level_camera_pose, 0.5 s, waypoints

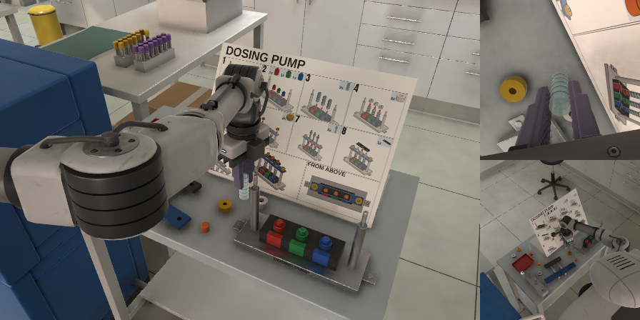R 2 530 625, 0 100 -1, 68 0 73, 19. Base. Camera 579, -1 61 79, 100 1 0
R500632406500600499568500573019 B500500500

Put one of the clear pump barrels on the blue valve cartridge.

R505623401500600499568501573011
